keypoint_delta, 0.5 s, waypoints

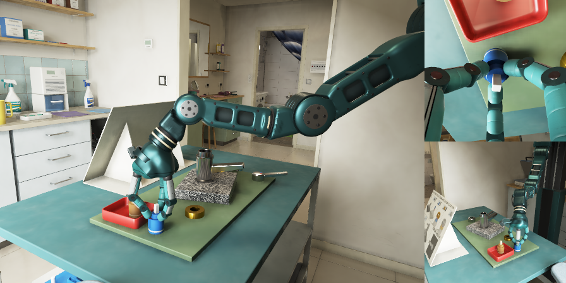R -116 310 620, -1 100 0, 95 1 30, 21, tips 0 -17 152, 17 10 152, -16 10 152. Camera 371, 1 22 97, 100 -4 0

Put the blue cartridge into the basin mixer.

R500501499485500496515500504t500492500i506503501m494503501
